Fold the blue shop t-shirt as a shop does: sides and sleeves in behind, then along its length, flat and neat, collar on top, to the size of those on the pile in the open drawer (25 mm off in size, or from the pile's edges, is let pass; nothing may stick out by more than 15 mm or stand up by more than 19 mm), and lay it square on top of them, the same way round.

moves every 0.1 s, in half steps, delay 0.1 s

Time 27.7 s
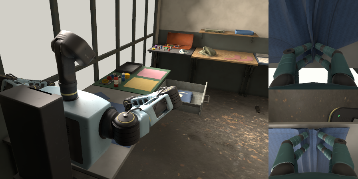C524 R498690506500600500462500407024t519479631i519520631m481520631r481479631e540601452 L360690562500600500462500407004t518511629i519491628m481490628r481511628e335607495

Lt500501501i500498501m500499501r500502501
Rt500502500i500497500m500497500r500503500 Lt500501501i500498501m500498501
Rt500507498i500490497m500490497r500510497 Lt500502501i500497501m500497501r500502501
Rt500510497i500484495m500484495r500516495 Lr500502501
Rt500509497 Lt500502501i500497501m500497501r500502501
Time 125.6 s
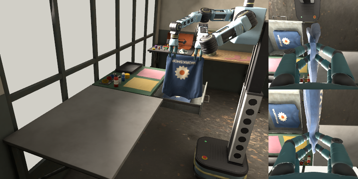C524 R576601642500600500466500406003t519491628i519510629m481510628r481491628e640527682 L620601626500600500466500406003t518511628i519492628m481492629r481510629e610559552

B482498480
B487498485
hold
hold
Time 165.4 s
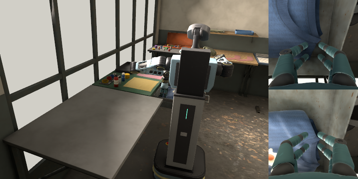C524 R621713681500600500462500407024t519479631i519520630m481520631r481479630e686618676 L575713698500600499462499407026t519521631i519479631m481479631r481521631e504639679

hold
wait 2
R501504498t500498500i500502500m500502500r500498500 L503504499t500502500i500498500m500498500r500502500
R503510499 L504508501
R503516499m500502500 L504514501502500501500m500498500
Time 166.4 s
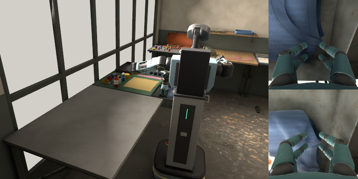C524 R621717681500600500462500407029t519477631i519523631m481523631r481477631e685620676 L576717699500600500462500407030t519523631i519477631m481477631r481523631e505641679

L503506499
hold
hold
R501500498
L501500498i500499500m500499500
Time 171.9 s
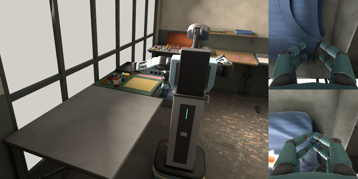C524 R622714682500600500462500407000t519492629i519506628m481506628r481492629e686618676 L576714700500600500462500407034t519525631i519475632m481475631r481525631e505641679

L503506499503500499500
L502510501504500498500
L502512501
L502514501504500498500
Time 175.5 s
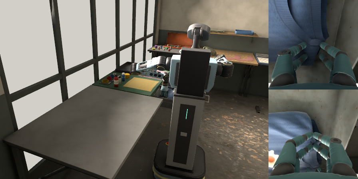C524 R622714682500600500462500407000t519492629i519506628m481506628r481492629e686618676 L577719701502600505462506408033t519525631i519476631m481476631r481525631e505642679

L501504498t500488497i500519494m500518495r500480494
L499504497t500484495i500524491m500524491r500476491
Lt500485495i500523491m500524490r500479491
L499502497t500506504i500489505m500490505r500512505
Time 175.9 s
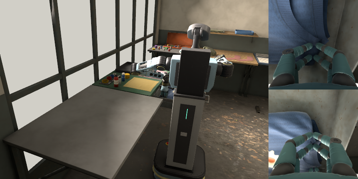C524 R622714682500600500462500407000t519492629i519506628m481506628r481492629e686618676 L576720701502600505462505407000t519509626i519497624m481494625r481505625e505642679

L501502498t500509505i500487507m500490506r500510506
L501504498t500507504i500487506m500490505r500511505
L501506498t500501501i500495503m500496502r500504502
Lt500495499i500503500m500505499r500494498
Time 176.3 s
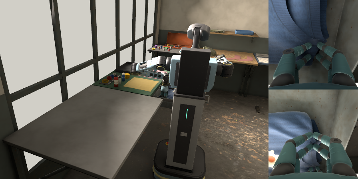C524 R622714682500600500462500407000t519492629i519506628m481506628r481492629e686618676 L576720701502600505462505407012t519516631i519488629m481487630r481516631e505643679

Lt500491496i500510496m500512495r500485494
Lt500489496i500512495m500514494r500483493
Lt500491497i500512495m500512495r500487495
Lt500492497i500512495m500514494r500486494
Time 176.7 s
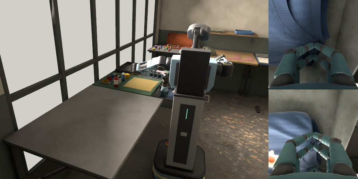C524 R622714682500600500462500407000t519492629i519506628m481506628r481492629e686618676 L576721701502600504462505408000t519509628i519496626m481494627r481506627e505643679

Lm500513494r500487494
L501504498t500494498i500508496m500511495r500489495
Lt500495499i500505498m500508497r500492497
Lt500497500i500503499m500506498r500494498
Lt500498500i500501500m500504499r500496499
Lt500500501i500500501m500502500r500498500
Lt500499500i500502500m500503499r500496499
Lt500494498i500508497m500510496r500490495
L500506500t500489495i500515492m500517491r500482490
Lt500481489i500526482m500528480r500471480
L500504500t500477485i500531475m500533473r500466473
Li500531475m500533473
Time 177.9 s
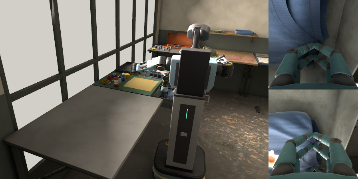C524 R622714682500600500462500407000t519492629i519506628m481506628r481492629e686618676 L577721701502600504462505408000t519507628i519498627m481496628r481505629e505643679

Lt500477486
Lm500533474
L502504501
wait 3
L500500500
L502496501
L502490501499498502500
L502484501
L502478501496500502500
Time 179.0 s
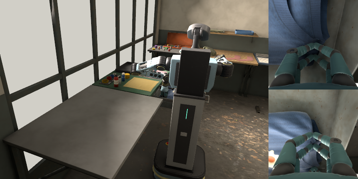C524 R622714682500600500462500407000t519492629i519506628m481506628r481492629e686618676 L577720701502600504463504407000t519507628i519498627m481496628r481505629e506643679

L502476501496500502500
L502476501496500502500
L502478501496500502500t500501503i500497504m500499503r500500503
hold
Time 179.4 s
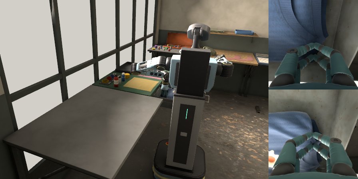C524 R622714682500600500462500407000t519492629i519506628m481506628r481492629e686618676 L577716701501600502463502407000t519508629i519497628m481495629r481506629e506642680

Lt500499502i500499503m500501502r500499502
L501496498t500495500r500497500
Lt500488494i500517491m500518491r500481490
Lt500480488i500529480m500530480r500469479
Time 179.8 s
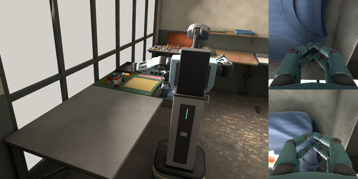C524 R622714682500600500462500407000t519492629i519506628m481506628r481492629e686618676 L577715702500600501463501407000t519506631i519495631m481495631r481505631e506642680

L503498499500502500500t500484490i500525484m500525484r500474483
L504496501500506500500t500493496i500511493m500512493r500488493
L506494502500508500500t500507500i500493500m500493499r500506499
L507494500501512498500t500506501i500493501m500494500r500506500
L509494501503514499500t500511501i500487501m500487500r500512500
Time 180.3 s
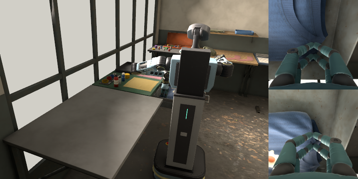C524 R622714682500600500462500407000t519492629i519506628m481506628r481492629e686618676 L577715702500600501460501408000t519509630i519493630m481492630r481507630e506642680

L511494502503516499500t500505501i500493501m500494501r500507501
L509496504503516499500t500508500i500490500m500491500r500510500
L509498504500518500500t500503500i500496500m500496500r500504500
L508500503500518500500t500507500i500493500m500493500r500507500
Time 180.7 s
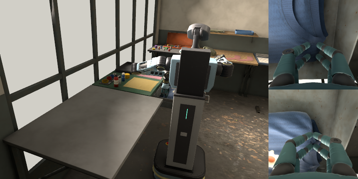C524 R622714682500600500462500407000t519492629i519506628m481506628r481492629e686618676 L579714702501600502452502412020t519518631i519482631m481483631r481518631e507642681

L509502501501520498500t500503500i500497500m500497500r500503500
L509504501501520498500t500506500i500494500m500494500r500506500
L506506502503520499500t500502500i500498500m500497500r500502500
L506508502503518499500t500505500i500494500m500494500r500506500
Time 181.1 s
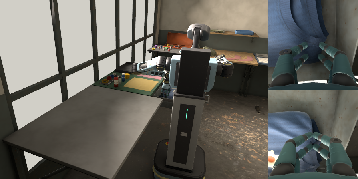C524 R622714682500600500462500407000t519492629i519506628m481506628r481492629e686618676 L580715703502600502443502418031t519524631i519477631m481477631r481523631e508643682

L504510501503518499500
L504510501500516500500
L503510499500514500500
L503508499500510500500
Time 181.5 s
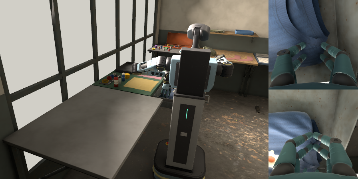C524 R622714682500600500462500407000t519492629i519506628m481506628r481492629e686618676 L580716703502600502436503424040t519528631i519472631m481472631r481528631e508643682

L501508498
L501506498
hold
hold
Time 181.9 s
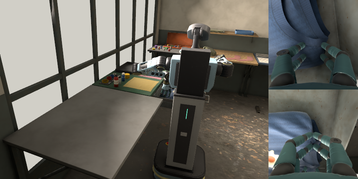C524 R622714682500600500462500407000t519492629i519506628m481506628r481492629e686618676 L581718704502600502433503426040t519528631i519472631m481472631r481528631e508644682

hold
L501500498
L501502498
hold
L501504498
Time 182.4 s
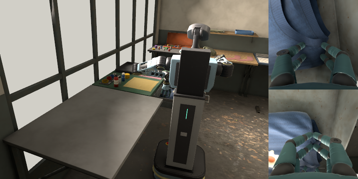C524 R622714682500600500462500407000t519492629i519506628m481506628r481492629e686618676 L581718704502600502433503426040t519528631i519472631m481472631r481528631e508644682

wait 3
L501502498
Lm500499501
L501502498
L501502498m500498501
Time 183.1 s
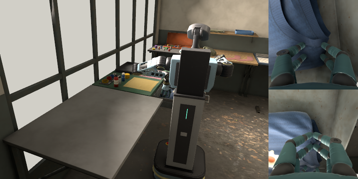C524 R622714682500600500462500407000t519492629i519506628m481506628r481492629e686618676 L581719704502600503433504426040t519528631i519472631m481473631r481528631e509644682

Lm500498500
hold
Li500500499
hold
hold
Lm500497501
L501502498
Li500500501
L501504498
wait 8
Lt500498500i500502500m500501500r500498500
Lt500495499i500507499m500507499r500492499
Lt500492498i500513497m500512497r500487497
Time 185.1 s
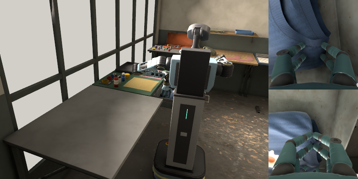C524 R622714682500600500462500407000t519492629i519506628m481506628r481492629e686618676 L581719704502600503433504426038t519527631i519473631m481473631r481527631e509644682

Li500511498r500490498
L499504497i500506499m500508499r500495499
Lt500499500m500504500r500499500
Lt500500501i500499501m500502501r500501501
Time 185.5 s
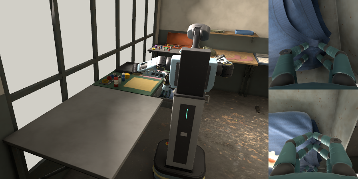C524 R622714682500600500462500407000t519492629i519506628m481506628r481492629e686618676 L581719704502600503433504426022t519520629i519482629m481480630r481518629e509644682

Lm500501501r500502501
Li500499501
L499504497t500501501i500498501m500500501r500502501
Lm500499501r500502501
Lt500502501i500497501r500503501
Lt500499500i500499500m500500501r500501500
Lt500499500i500499501m500501501
Li500501500m500501500r500498499
Lt500493498i500509498m500509498r500489497
Lt500488496i500516494m500517494r500482494
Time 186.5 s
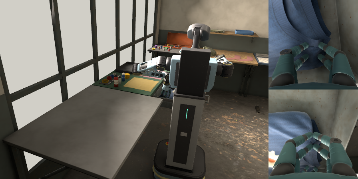C524 R622714682500600500462500407000t519492629i519506628m481506628r481492629e686618676 L581719704502600503433504426023t519520631i519481630m481479631r481520631e509644682

Lt500488496i500517494m500518494r500482494
L498502496
Lt500498500i500504500m500509498r500494499
L499502497t500501501i500498502m500506499r500498500
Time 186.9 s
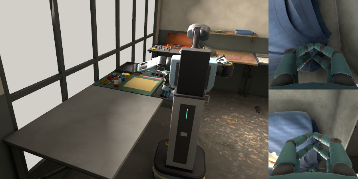C524 R622714682500600500462500407000t519492629i519506628m481506628r481492629e686618676 L581719704502600503433504426000t519509628i519496626m481487628r481508628e509644682

L498504499t500502502i500496503m500503500r500500501
Li500495502m500502500r500501501
Lt500502501i500495502m500501500r500502501
Lt500502501i500496502m500501501
Li500496502m500500501r500501501
Lr500501501
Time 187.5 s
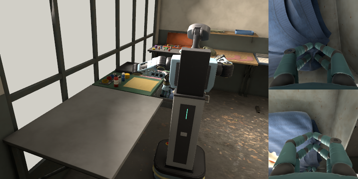C524 R622714682500600500462500407000t519492629i519506628m481506628r481492629e686618676 L581719704502600503433504426006t519512630i519491629m481487629r481511630e509644682

Li500497501m500499501
Li500497501
hold
Li500497501
Lt500499500i500500501m500502500r500497499
Lt500495498i500506498m500508498r500491496
Lt500490496i500513494m500515494r500484493
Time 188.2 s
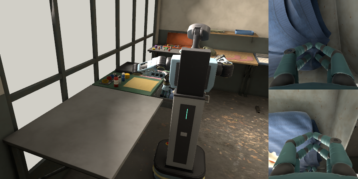C524 R622714682500600500462500407000t519492629i519506628m481506628r481492629e686618676 L581719704502600503433504426004t519511630i519491629m481487629r481511630e509644682

L499502497t500491496i500513494m500516494r500485493
Lt500490496i500515492m500521491r500482491
Lt500485493i500521487m500528485r500475485
L499504497t500481489i500527481m500534478r500469478
Lt500478487i500530477m500537474r500465474
Lt500478486i500530476m500537473r500465473
Li500530476
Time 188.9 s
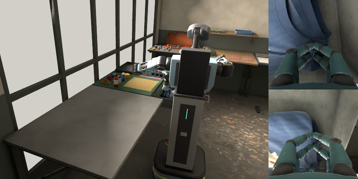C524 R622714682500600500462500407000t519492629i519506628m481506628r481492629e686618676 L581719704502600503433504426000t519506628i519497627m481490629r481507629e509644682

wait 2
R502496501 L498498499500498500500
R502494504 L498494499499496502500
R504490508 L499488502499494502500
R506488509 L502484504497492501500
R507484512 L504480508497490501500
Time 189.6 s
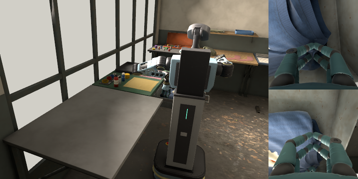C524 R622713683500600500462500407000t519492629i519506628m481506628r481492629e687618675 L581718704502600502435503424000t519506628i519497627m481490629r481507629e509644682

R507484512 L506478509497488501500
R507482514 L505476513499488502500
R507482514 L507474514499486502500
R507482514 L508474517499488502500
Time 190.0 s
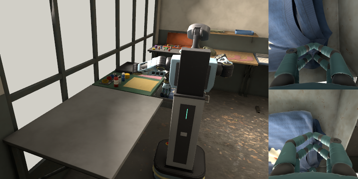C524 R623710686500600500462500407000t519492629i519506628m481506628r481492629e688616675 L582714706501600501440502420000t519506628i519497627m481490629r481507629e510644683

R507484514 L509474518499488502500
R508484513 L511476519499488502500
R507484512 L511480519499490502500
R506486509 L509482518499492502500
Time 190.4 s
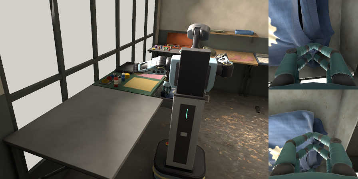C524 R624708688500600500462500407000t519492629i519506628m481506628r481492629e689615675 L583711709500600500445500416000t519506628i519497627m481490629r481507629e511643685

R504488508 L508484517
hold
R503496502 L504494505
hold
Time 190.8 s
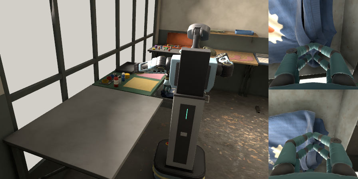C524 R625706689500600500462500407000t519492629i519506628m481506628r481492629e690614675 L584709712500600500447500415000t519506628i519497627m481490629r481507629e513643686

hold
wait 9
R502494504 L502496504500498500500
R505488511 L504492508500496500500
R508482517 L505488513500494500500
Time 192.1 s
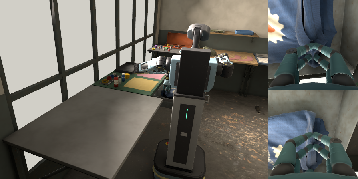C524 R625706690500600500462500407000t519492629i519506628m481506628r481492629e690614674 L584709712500600500447500415000t519506628i519497627m481490629r481507629e513644686

R510478521 L506484516500492500500
R512474525 L508482520500492500500
R514472529 L510478521500490500500
R515470532 L510478524500490500500
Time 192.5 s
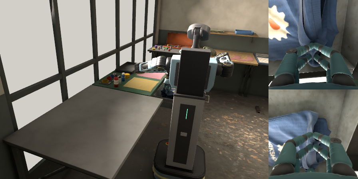C524 R626702694500600500462500407000t519492629i519506628m481506628r481492629e692612674 L585706715500600499451500413000t519506628i519497627m481490629r481507629e514643688

R516470533 L510476524502488501500
R515468534 L509476526502488501500
R515466534 L509476526502490501500
R514466533 L510476524500490500500
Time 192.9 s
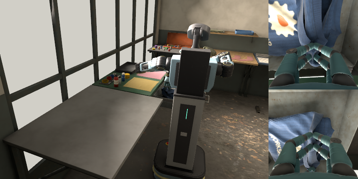C524 R629697700500600500462500407000t519492629i519506628m481506628r481492629e693610673 L587703719500600500456500410000t519506628i519497627m481490629r481507629e516643690

R515468532 L509478526500490500500
R513470531501500498500 L509480523500490500500
R513474528 L508482520502492501500
R510476524 L508482517502494501500
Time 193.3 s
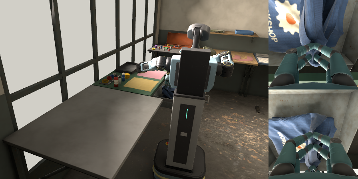C524 R631693705500600500462500407000t519492629i519506628m481506628r481492629e694609673 L588700723500600499461499408000t519506628i519497627m481490629r481508629e519643692

R509480518 L507484514
R507486512500500500500
L502494504
hold
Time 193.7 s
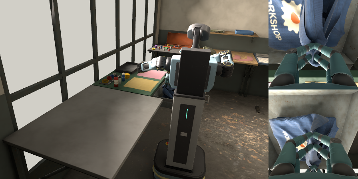C524 R632690707500600500462500407000t519492629i519506628m481506628r481492629e694608673 L589698725500600500462500407000t519506628i519497627m481490629r481508629e520642693

hold
hold
hold
hold
hold
hold
hold
hold
hold
hold
L501498498
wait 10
R500500493 L497500491500502500500
R496504488 L493500481500504500500
R495506482 L491502474500506500500
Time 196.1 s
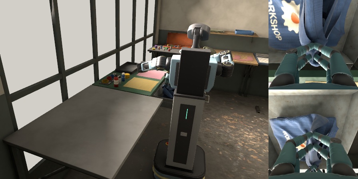C524 R632690707500600500462500407000t519492629i519506628m481506628r481492629e694608673 L588698725500600500462500408000t519506628i519497627m481490629r481508629e519642692

R493508478 L489502471501508498500
R492508476 L486504467501508498500
R491510474 L486506464501510498500
R490512472 L484510463500512500500
